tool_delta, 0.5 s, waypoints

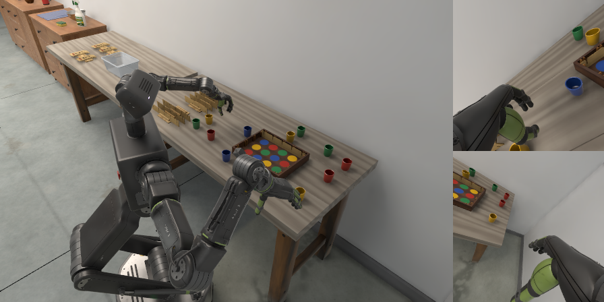R 145 720 649, 0 100 0, 93 0 38, 96, tips 15 -12 123, 21 106 124, 4 106 125, -13 107 122, -28 104 102. L -9 895 1496, 4 100 3, -73 5 -68, 36, tips 15 -21 124, 24 -72 125, 6 -72 125, -10 -40 66, -21 -40 60. Base. Camera 1012, 0 62 79, 100 0 0

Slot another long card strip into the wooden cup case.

R500499500 L312556501496501501501t500500500i500499500m500500500r500500500l501500500 B500500500
